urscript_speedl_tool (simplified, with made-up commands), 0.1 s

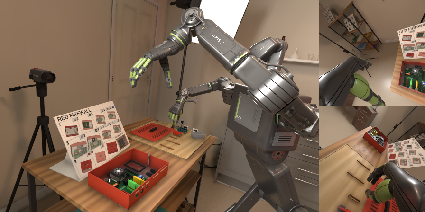R 159 441 1274, -4 100 -2, -49 -4 -87, 20, tips 15 30 124, 24 65 126, 7 65 126, -10 40 66, -21 39 59. L -14 90 617, 0 100 0, 97 0 23, 96, tips 15 12 123, 21 -106 124, 4 -106 125, -13 -107 122, -28 -104 102. Base. Camera 568, 3 25 97, 99 -11 0

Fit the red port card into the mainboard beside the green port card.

right: speedl(in_tool([-0.027, -0.157, 0.113, -0.05, 0.06, 0.12]), a=5)
right: rq_move(202)
right: set_thumb([0.000, 0.000, 0.000])
right: set_index([0.000, 0.000, 0.000])
right: set_middle([0.000, 0.000, 0.000])
right: set_ring([0.000, 0.000, 0.000])
right: set_little([0.000, 0.000, 0.000])
left: speedl(in_tool([0.000, 0.000, 0.000, 0.00, 0.00, 0.00]), a=5)
left: rq_move(0)
left: set_thumb([0.000, 0.000, 0.000])
left: set_index([0.000, 0.000, 0.000])
left: set_middle([0.000, 0.000, 0.000])
left: set_ring([0.000, 0.000, 0.000])
left: set_little([0.000, 0.000, 0.000])
set_base([0.000, 0.000, 0.00])
